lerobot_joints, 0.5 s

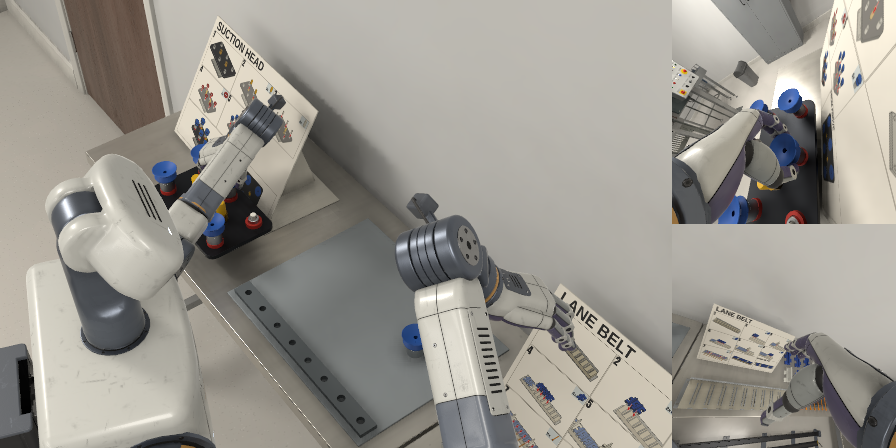R joints 100 34 -58 110 -106 112 -113, 501 -117 518, 0 0 -100, 100 0 0, 96, tips 15 -12 123, 21 106 124, 4 106 125, -13 107 122, -28 104 102. L joints 7 38 39 77 -14 -108 85, 283 736 105, 0 0 -100, 73 -68 0, 39, tips 15 -19 124, 24 -73 125, 6 -74 125, -10 -40 58, -21 -40 53. Torso joints 842. Base. Camera 122 -775 1445, 18 69 -70, 96 -28 -3
{"right_j1.pos": 100.3, "right_j2.pos": 33.6, "right_j3.pos": -57.9, "right_j4.pos": 109.8, "right_j5.pos": -106.5, "right_j6.pos": 112.0, "right_j7.pos": -113.4, "right_grip.pos": 100, "right_thumb_x.pos": 15.0, "right_thumb_y.pos": -12.0, "right_thumb_z.pos": 123.1, "right_index_x.pos": 21.1, "right_index_y.pos": 105.6, "right_index_z.pos": 124.2, "right_middle_x.pos": 4.0, "right_middle_y.pos": 106.3, "right_middle_z.pos": 125.3, "right_ring_x.pos": -12.5, "right_ring_y.pos": 106.7, "right_ring_z.pos": 121.6, "right_little_x.pos": -28.1, "right_little_y.pos": 104.4, "right_little_z.pos": 102.2, "left_j1.pos": 6.9, "left_j2.pos": 38.5, "left_j3.pos": 38.9, "left_j4.pos": 77.2, "left_j5.pos": -13.7, "left_j6.pos": -107.7, "left_j7.pos": 84.8, "left_grip.pos": 41, "left_thumb_x.pos": 15.4, "left_thumb_y.pos": -19.4, "left_thumb_z.pos": 124.2, "left_index_x.pos": 24.5, "left_index_y.pos": -73.4, "left_index_z.pos": 125.0, "left_middle_x.pos": 6.5, "left_middle_y.pos": -74.0, "left_middle_z.pos": 124.7, "left_ring_x.pos": -9.8, "left_ring_y.pos": -40.2, "left_ring_z.pos": 58.5, "left_little_x.pos": -21.4, "left_little_y.pos": -40.2, "left_little_z.pos": 53.1, "t1.pos": 842.0, "forward.pos": 0.0, "left.pos": 0.0, "turn_left.pos": 0.0}

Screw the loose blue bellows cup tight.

{"right_j1.pos": 100.5, "right_j2.pos": 33.5, "right_j3.pos": -57.8, "right_j4.pos": 109.8, "right_j5.pos": -106.4, "right_j6.pos": 112.2, "right_j7.pos": -113.3, "right_grip.pos": 100, "right_thumb_x.pos": 14.9, "right_thumb_y.pos": -12.0, "right_thumb_z.pos": 123.1, "right_index_x.pos": 21.1, "right_index_y.pos": 105.6, "right_index_z.pos": 124.3, "right_middle_x.pos": 3.9, "right_middle_y.pos": 106.3, "right_middle_z.pos": 125.3, "right_ring_x.pos": -12.6, "right_ring_y.pos": 106.7, "right_ring_z.pos": 121.6, "right_little_x.pos": -28.2, "right_little_y.pos": 104.3, "right_little_z.pos": 102.2, "left_j1.pos": -7.4, "left_j2.pos": 37.6, "left_j3.pos": 43.5, "left_j4.pos": 89.3, "left_j5.pos": -0.6, "left_j6.pos": -93.4, "left_j7.pos": 63.6, "left_grip.pos": 25, "left_thumb_x.pos": 16.3, "left_thumb_y.pos": -40.8, "left_thumb_z.pos": 119.0, "left_index_x.pos": 23.1, "left_index_y.pos": -63.1, "left_index_z.pos": 123.1, "left_middle_x.pos": 6.3, "left_middle_y.pos": -64.6, "left_middle_z.pos": 121.8, "left_ring_x.pos": -9.8, "left_ring_y.pos": -41.0, "left_ring_z.pos": 57.1, "left_little_x.pos": -21.5, "left_little_y.pos": -41.7, "left_little_z.pos": 50.5, "t1.pos": 841.1, "forward.pos": 0.0, "left.pos": 0.0, "turn_left.pos": 0.0}
